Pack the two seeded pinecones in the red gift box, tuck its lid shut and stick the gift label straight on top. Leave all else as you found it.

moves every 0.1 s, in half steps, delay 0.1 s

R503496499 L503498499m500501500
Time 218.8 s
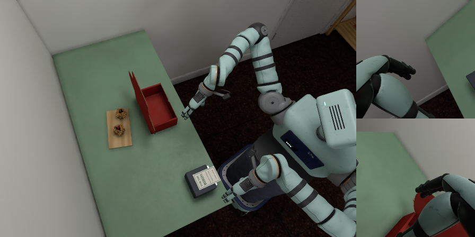C565 R531732365500600500419500442081t513490603i518589604m503590605e596687436 L564728281500600500581500558080t513510603i518411604m503410605e636681240

L512500491502502501500t500498501i500503501
L526504481503504502500t500490503i500506502m500503501
L549510462504508505500t500498501i500502501m500503500
L572516444506512506500t500494501i500504501m500502500
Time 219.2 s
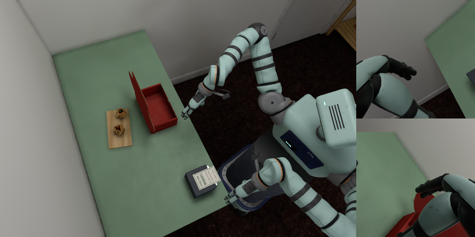C565 R530732366500600500419500442081t513490603i518589604m503590605e596687436 L569730277498600502583501555078t513505605i518415606m503413606e641683233

L588522430507516504500t500483502i500512502m500506500
L596526425509518505500t500498501i500499500m500501500
L597526423509518505500t500491501i500502500m500504500
L597526423510518504500t500510498i500491498m500499500
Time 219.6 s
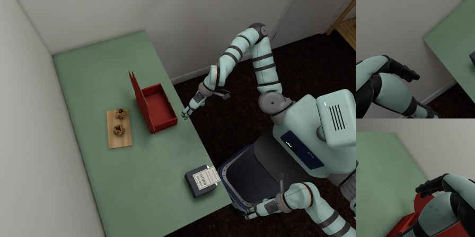C565 R531732365500600500419500442081t513490603i518589604m503590605e596687436 L589735261493599508590502544066t513498606i518421607m503416606e666692214

L597526423510518504500t500502500i500496499m500501500
L597526423509518505500t500509498i500493498m500498500
L597528423509518505500i500497499
L597528423508518502500
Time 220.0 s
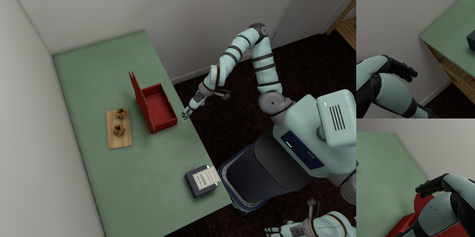C565 R531732365500600500419500442081t513490603i518589604m503590605e596687437 L610742244490598516595504531075t513504605i518416606m503416606e702701210

L593526426508518502500
L589524428509516505500
L572518441506512506500
L548510459504508505500
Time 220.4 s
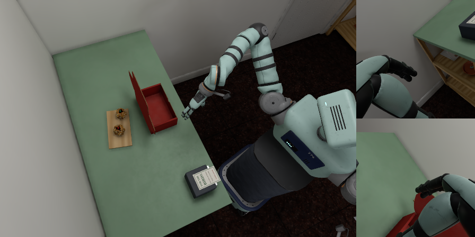C565 R531732365500600500419500442081t513490603i518589604m503590605e596687436 L628747230488597523598507520077t513506605i518416606m503415606e729699223

L526506476502506501500
L511502490
R502498501
hold
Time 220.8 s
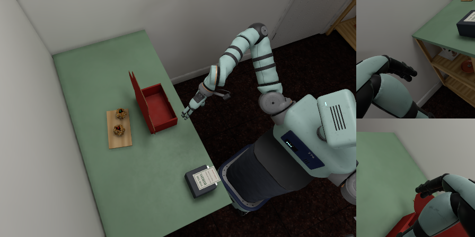C565 R531732365500600500419500442081t513490603i518589604m503590605e596687436 L632749227488596524598507518077t513506605i518416606m503415606e732699226

hold
L503496502
hold
B501495498
B503487496
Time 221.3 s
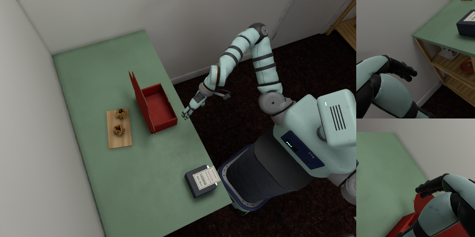C565 R531732365500600500419500442081t513490603i518589604m503590605e596687437 L632749227488596524598507518077t513506605i518416606m503415606e731699227

B505479493
B506472490
B507464488
L499496506500500500500 B509457486
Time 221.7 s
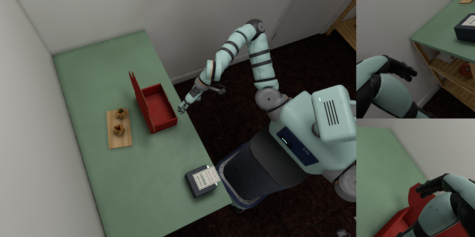C565 R524732376500600500417500444081t513490603i518589604m503590605e589687448 L621749235489596525599507515077t513506605i518416606m503415606e719699233

B510450484
B511445482
B512441481
B513437479
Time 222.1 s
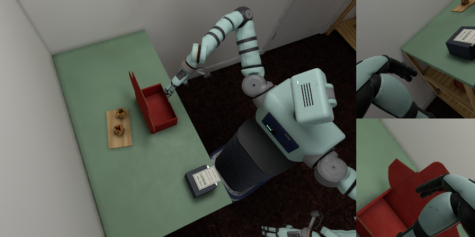C565 R509732399500600500414500448081t513490603i518589604m503590605e578687469 L599749253490596525599507510077t513506605i518416606m503415606e696699247

B513434478
B513433478
B513432478
B513433478
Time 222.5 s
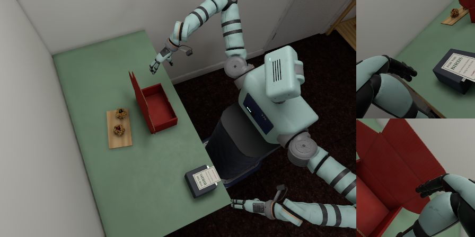C565 R492732431500600500411500454081t513490603i518589604m503590605e565687496 L572749279492596526600507504077t513506605i518416606m503415606e668699267

B513435478
B513437479
B512440481
B511445482
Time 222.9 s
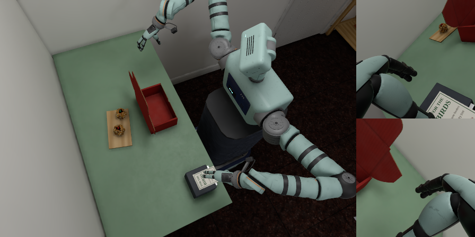C565 R477732463500600500408500460081t513490603i518589604m503590605e555687522 L547748307494596526600507497077t513506605i518416606m503415606e642699287

B510451484
B509458486
B507464488
B506471490
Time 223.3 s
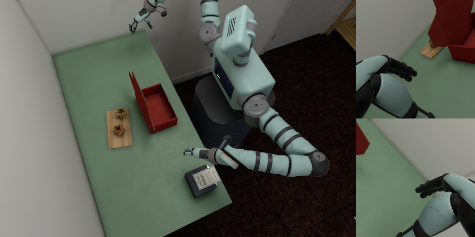C565 R467732487500600500406500465081t513490603i518589604m503590605e549687540 L530748327495596526599507492077t513506605i518416606m503415606e626699302

B505479493
B503488496
hold
hold
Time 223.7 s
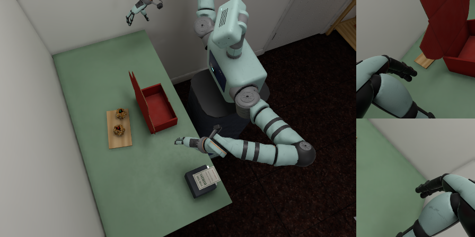C565 R464733496500600500406500466081t513490603i518589604m503590605e547687546 L523748336496596526599507490077t513506605i518416606m503415606e620699307

hold
hold
hold
L497498505
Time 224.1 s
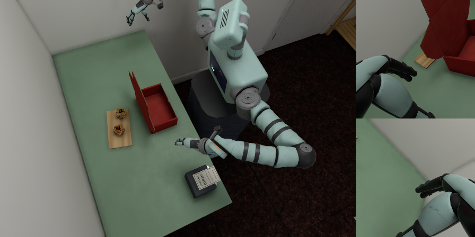C565 R465732495500600500406500466081t513490603i518589604m503590605e547687546 L524749334495596527599507491077t513506605i518416606m503415606e620699306

L484504507503502499500
L465510507507502500500
L435522510512504500500
L411532515516506501500
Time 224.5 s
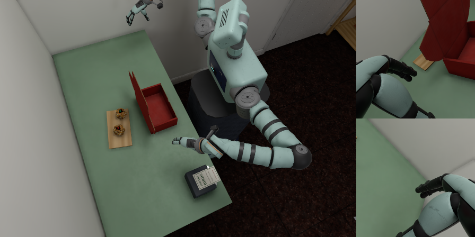C565 R465732495500600500406500466081t513490603i518589604m503590605e547687546 L518750336496595530599507489077t513506605i518416606m503415606e610701302

L396538520521506501500
L389540523521506501500
L387540524518506502500
L388540525518506502500
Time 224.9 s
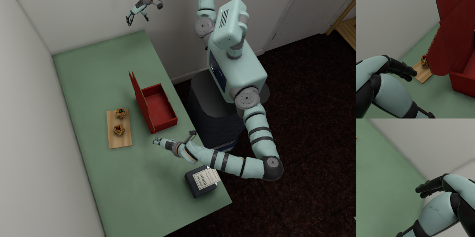C565 R464732495500600500406500466081t513490603i518589604m503590605e547687546 L494759340499590545599508485077t513506605i518416606m503415606e583712296

L391538529520504503500e385560516
L390540531518504502500
L390542533517504503500
L393542537517504503500
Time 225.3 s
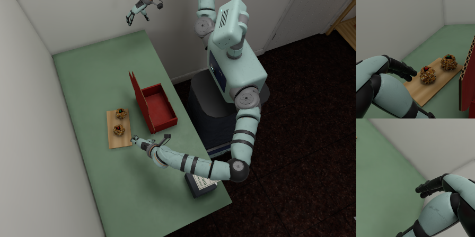C565 R465732495500600500406500466081t513490603i518589604m503590605e547687546 L469769347502582557598510481077t513506605i518416606m503415606e558727302

L398540540515504502500e401578569
L409536540512502503500e411580579
L433528532509500501500e434562572
L459518521506500501500e456538555
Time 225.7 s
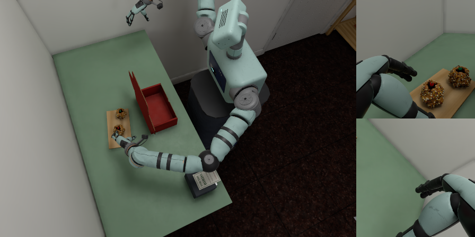C565 R464732495500600500406500466081t513490603i518589604m503590605e547687546 L448777356504575566597513479077t513506605i518416606m503415606e539743317

L482510510e477520530
Le493508512
hold
hold
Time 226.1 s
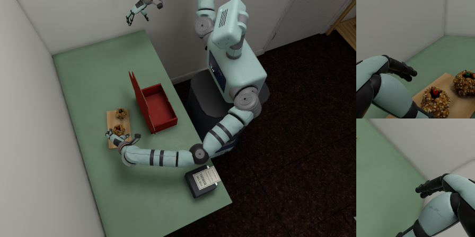C565 R464732495500600500406500466081t513490603i518589604m503590605e547686546 L443779358504574567597514479077t513506605i518416606m503415606e537745321

hold
hold
L504494500
L504492500
hold
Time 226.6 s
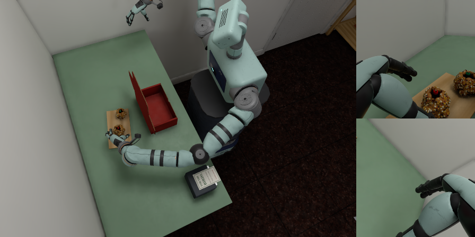C565 R464732495500600500406500466081t513490603i518589604m503590605e547686546 L444779358504574567597514479077t513506605i518416606m503415606e537745321

hold
hold
L499504506
L494514513
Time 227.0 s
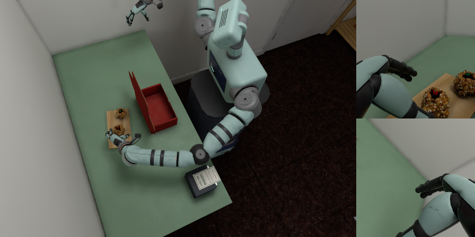C565 R464732495500600500406500466081t513490603i518589604m503590605e547686546 L443780358504574567597514479077t513506605i518416606m503415606e537745321

L491526523
L487534532
L493536534
L499536532500500500500t500497500i500502500m500502500
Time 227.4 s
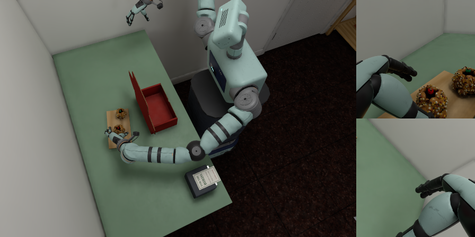C565 R464732495500600500406500466081t513490603i518589604m503590605e547686546 L441787365504574567597514479077t513506605i518416606m503415606e533750327

L502532527t500492500i500507500m500508500
L504526524t500488500i500511500m500511500
L505516515t500489500i500510500m500511500
L505506508t500489500i500510500m500512500
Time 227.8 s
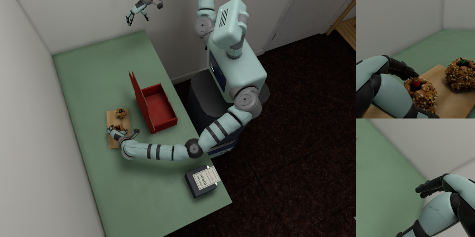C565 R464732495500600500406500466081t513490603i518589604m503590605e547686546 L441794370504574568597514479056t513495605i518426606m504425606e533753330

Lt500489500i500510500m500512500
Lt500491500i500510500m500505500
L503498499t500499499i500498499m500501499
Lt500494499i500499499m500503499
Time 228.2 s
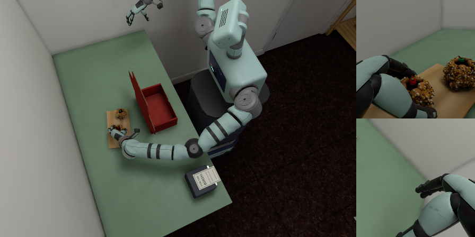C565 R464732495500600500406500466081t513490603i518589604m503590605e547686546 L441794370504574568597514479044t513490605i518434606m503431606e533753330

Lt500488498i500503499m500505498
L503496499i500505500m500505499
L503494499t499486498i500508499m500508498
L505486496m500509499
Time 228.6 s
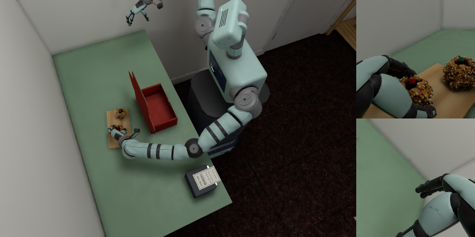C565 R464732495500600500406500466081t513490603i518589604m503590605e547686546 L441794370504574567597514479036t514484604i518436605m503433605e533753330

L509476489t500488498i500507499m500508499
L521462473i500504500m500505500
L537452455i500503500e533474443
L559452435498498499500t499510502i500496501m500498501
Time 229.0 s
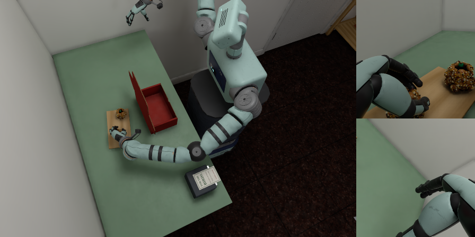C565 R464732496500600500406500466081t513490603i518589604m503590605e547687546 L445787365504574567597514479017t513473602i518443604m503442604e538750322

L573456423497498501500
L551472447
hold
L503496499
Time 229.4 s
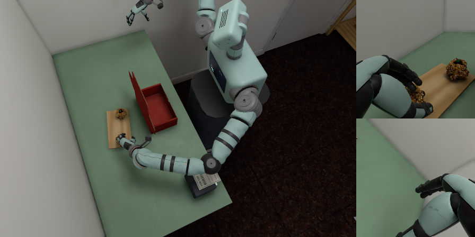C565 R465732495500600500406500466081t513490603i518589604m503590605e547687546 L455782354503575566597514480031t512483604i518439605m503439605e548746311

L501498503
hold
hold
L504494498497496501500t501501500i500498500m500498500
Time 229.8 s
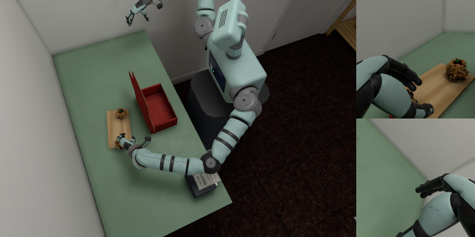C565 R464732495500600500406500466081t513490603i518589604m503590605e547687546 L454782354503575566597514480031t512483604i518439605m503439605e548746311

L501492494494492499500t501507500i500493500m500493500
L499490490489486498500t500512500i500488500m500487500
L497490489486480496500t500516500i500484500m500484500
L497486486485478498500t500517500i500485500m500483500
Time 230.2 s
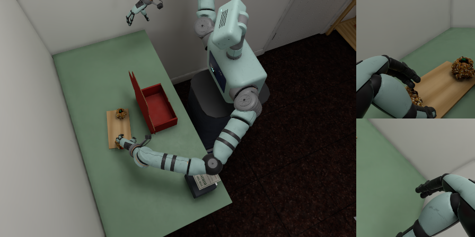C565 R464732495500600500406500466081t513490603i518589604m503590605e547687546 L454781352498580560599511490054t513494604i518427605m503427605e549741309

L497484486483478497500i500490500
L498484487483476497500t500507500i500494500
L497486486483476497500i500497500
L497486486483476497500
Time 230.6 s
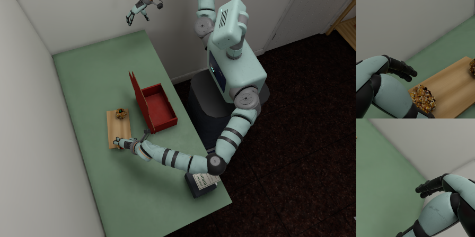C565 R465732495500600500406500466081t513490603i518589604m503590605e547687546 L452778348490587549599508506077t513506604i518416605m503416605e549729307

L498486487485478498500
L499488490488484497500
L499492494492490498500e491480506
hold
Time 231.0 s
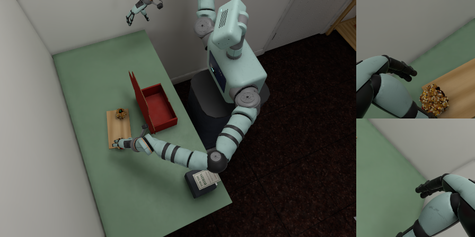C565 R464732495500600500406500466081t513490603i518589604m503590605e547687546 L451777346486591539598507518078t513506604i518415605m503415605e548722308

L503496499
hold
hold
L496506502
L489516507
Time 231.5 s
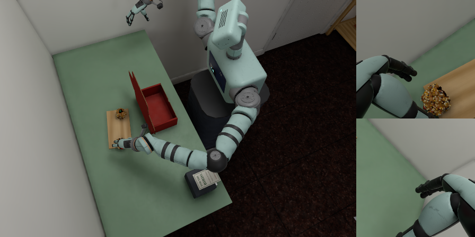C565 R465732495500600500406500466081t513490603i518589604m503590605e547687546 L451777346486591539598507519078t513506604i518415605m503415605e547722308

L481530512
L478542517498498499500
L482548517
L487546518t500497500i500503500m500503500
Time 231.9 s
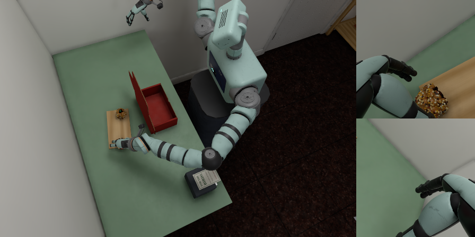C565 R464732495500600500406500466081t513490603i518589604m503590605e547687546 L446785349487591538598506519078t513506604i518415605m503415605e542728312

L494540517t500492500i500509500m500509500
L499532513t500488500i500512500m500512500
L499522509t500489500i500511500m500512500
L500510504t500489500i500511500m500512500
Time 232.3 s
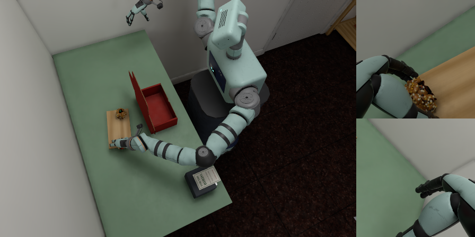C565 R464732495500600500406500466081t513490603i518589604m503590605e547687546 L444794352487591538598506519058t513497605i518426605m503425605e539733315

L502502501t500489500i500511500m500512500
Lt500489500i500511500m500512500
Lt500499500i500501500m500501500
Lt500491499i500502499m501501499
